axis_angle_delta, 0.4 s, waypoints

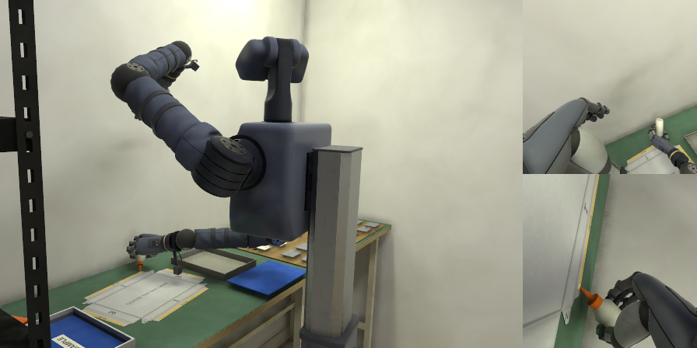R 655 -148 48, 76 -40 -52, 57 79 22, 32, tips 15 22 124, 21 68 125, 5 69 125, -12 68 122, -27 66 109. L 530 -103 555, 0 0 -100, -100 0 0, 96, tips 15 12 123, 21 -106 124, 4 -106 125, -13 -107 122, -28 -104 102. Base. Camera -392 955 583, 45 -88 -15, -89 -46 3

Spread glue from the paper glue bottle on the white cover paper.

right position: -0.1 6.2 -0.1; gripper: 1.8; thumb: 0.1 2.7 -0.8; index: 0.0 -1.6 -0.4; middle: 0.0 -0.7 -0.2; ring: 0.0 -0.5 -0.2; little: 0.0 0.1 0.0
left position: 0.0 0.0 0.0
